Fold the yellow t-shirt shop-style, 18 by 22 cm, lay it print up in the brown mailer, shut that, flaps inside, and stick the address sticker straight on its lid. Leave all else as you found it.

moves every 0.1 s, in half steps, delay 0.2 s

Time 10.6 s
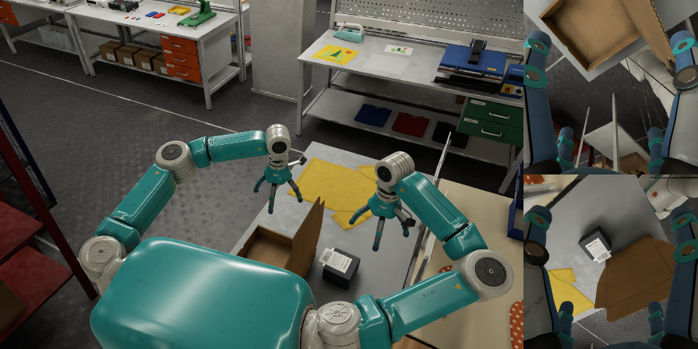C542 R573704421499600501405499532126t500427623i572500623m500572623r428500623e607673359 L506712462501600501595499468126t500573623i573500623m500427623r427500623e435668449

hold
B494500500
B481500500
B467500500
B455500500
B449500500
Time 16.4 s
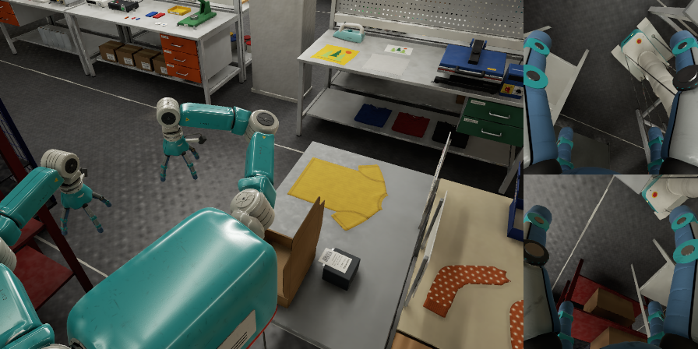C542 R422704487499600500436499423126t500427623i572500623m500572623r428500623e488673499 L359711440499600501564499576126t500573623i573500623m500427623r427500623e342668370

B546503483
B552502483
B558502484
B564501484
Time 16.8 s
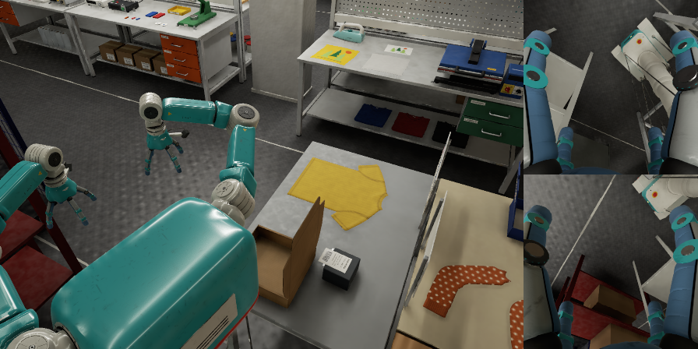C542 R405705500499600500437499422126t500427623i572500623m500572623r428500623e472673512 L342712452500600501563499577126t500573623i573500623m500427623r427500623e327668382

B567500484
B567499485
B567498487
B565498490
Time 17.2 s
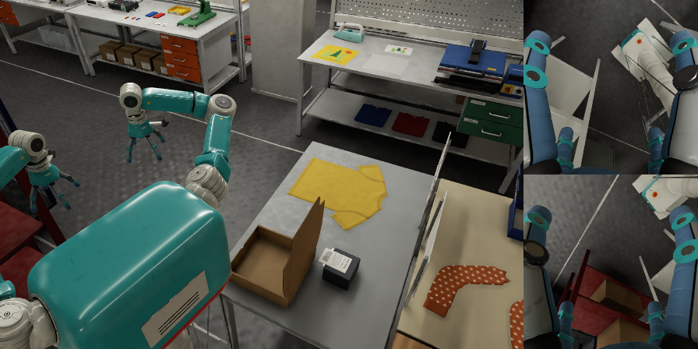C542 R383705518500600500436499423126t500427623i572500623m500572623r428500623e451673529 L320712470500600501564499577126t500573623i573500623m500427623r427500623e305668401

B561497492
B556497493
B549497496
B540497500
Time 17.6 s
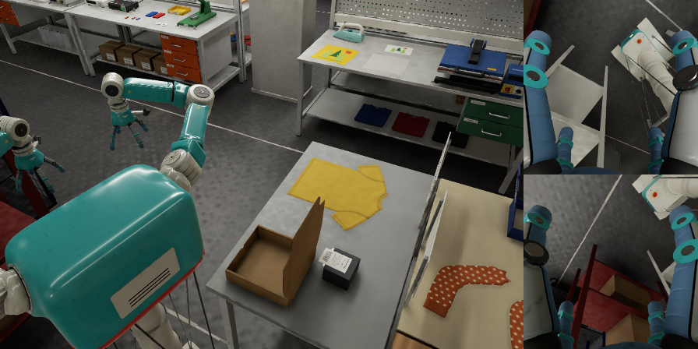C542 R365704535499600500435499424126t500427623i572500623m500572623r428500623e433673545 L301712488500600501565499576126t500573623i573500623m500427623r427500623e284668419

B531497503
B521497504
B510497505
R503496497
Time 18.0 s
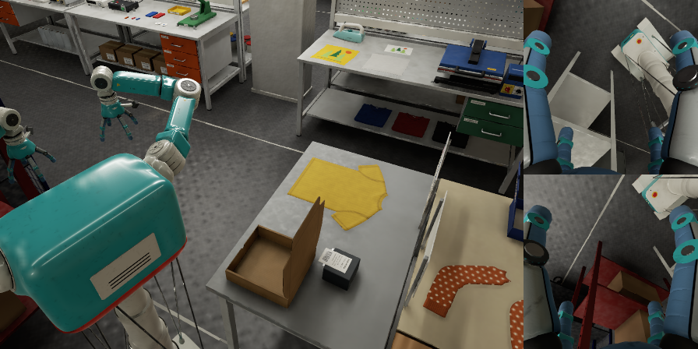C542 R354704546499600500434499425126t500427623i572500623m500572623r428500623e424673554 L290712500500600501566499575126t500573623i573500623m500427623r427500623e274668429

hold
hold
hold
hold
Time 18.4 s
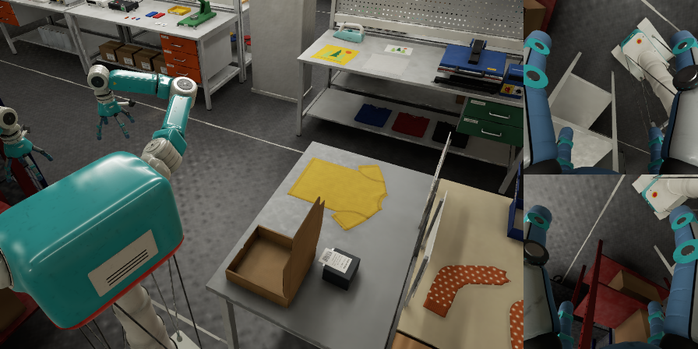C542 R352704546499600500435499424126t500427623i572500623m500572623r428500623e422673555 L289712500500600501565499576126t500573623i573500623m500427623r427500623e273668429

B501500499
B505500494
L503496497 B511500485
B519499475
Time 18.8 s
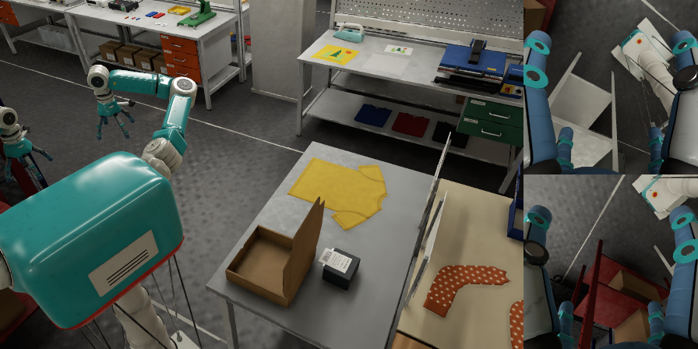C542 R352704547499600500435499424126t500427623i572500623m500572623r428500623e421673555 L288712500500600501565499576126t500573623i573500623m500427623r427500623e273668430

B527498469
R500500506 L500500506 B534498466
B540497461
B546496453
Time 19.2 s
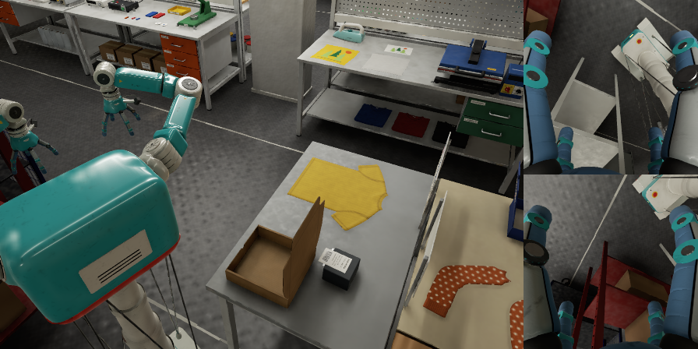C542 R357704554499600500428499431126t500427623i572500623m500572623r428500623e428673557 L290712514500600501572499569126t500573623i573500623m500427623r427500623e266668448

R502498501 B551494450
R503500502 L502498504 B556492448
L501500506 B560491445
B564490443
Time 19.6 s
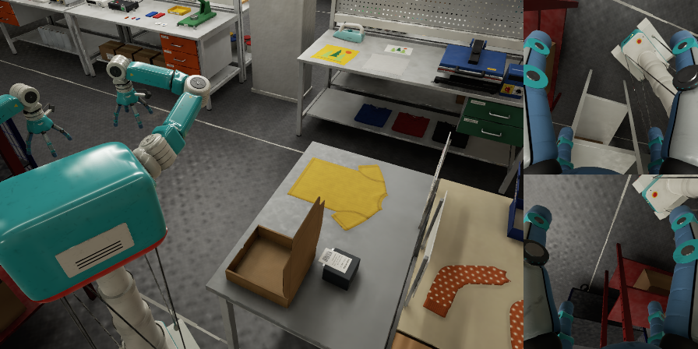C542 R367704569499600500416499445126t500427623i572500623m500572623r428500623e438673559 L293712543500600501584499555126t500573623i573500623m500427623r427500623e258668484

B566488441
B568486441
R504498501 B570485441
B570483441
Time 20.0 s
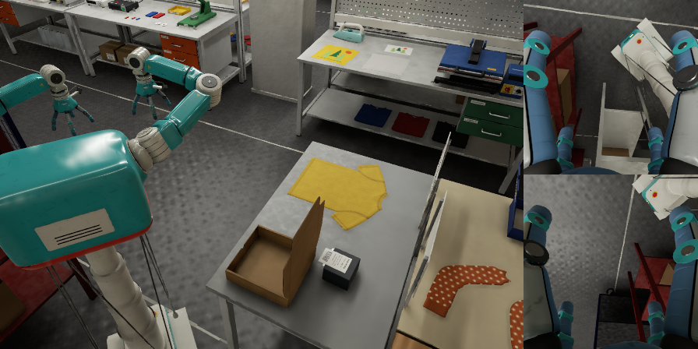C542 R382704587499600500406499466126t500427623i572500623m500572623r428500623e449673560 L304712578500600501594499534126t500573623i573500623m500427623r427500623e256668530

B569482441
B567480445
B563479450
B558477455
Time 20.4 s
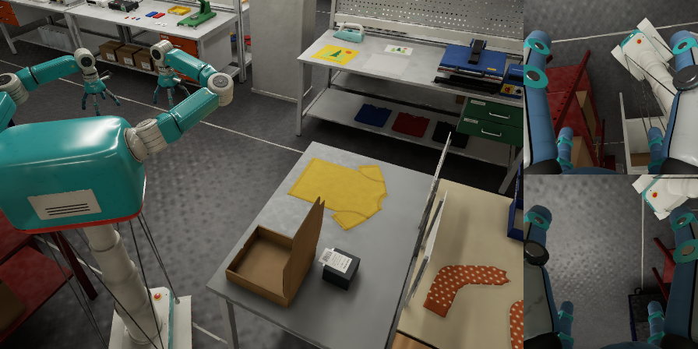C542 R401704602499600500401499489126t500427623i572500623m500572623r428500623e459673561 L323712613501600501599499510126t500573623i573500623m500427623r427500623e265668577

B553476461
B548474467
B542473474
B536472481
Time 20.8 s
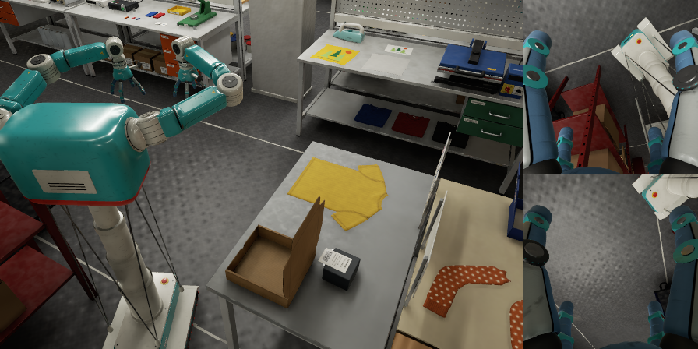C542 R419704612499600500400499509126t500427623i572500623m500572623r428500623e467673560 L344712638501600501600499491126t500573623i573500623m500427623r427500623e279668612

B528471490
R497496494 B520469498
B512468507
B505468515
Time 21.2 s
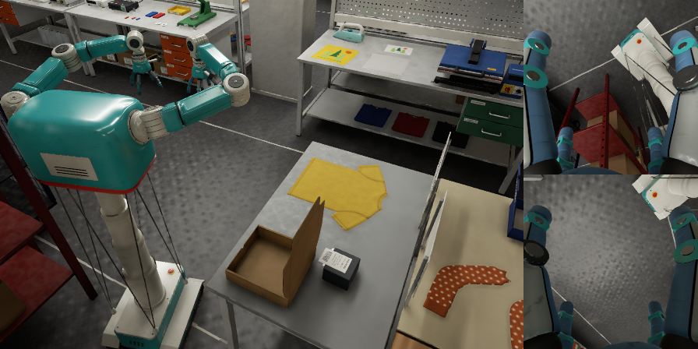C542 R430704617499600500402499521126t500427623i572500623m500572623r428500623e471673559 L359712651501600500598500479126t500573623i573500623m500427623r427500623e290668631

L497496495 B502467520
R498496498 B507468514
B515468509
B523468511
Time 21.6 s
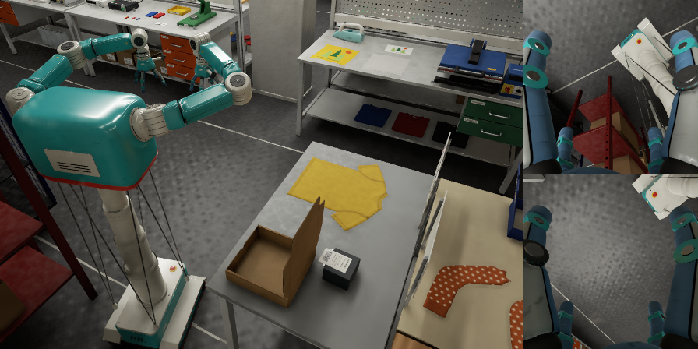C542 R431704619499600501402499522126t500427623i572500623m500572623r428500623e472673562 L360712654501600501598499478126t500573623i573500623m500427623r427500623e291668635

B530469510
B537469509
B544469507
B550470506
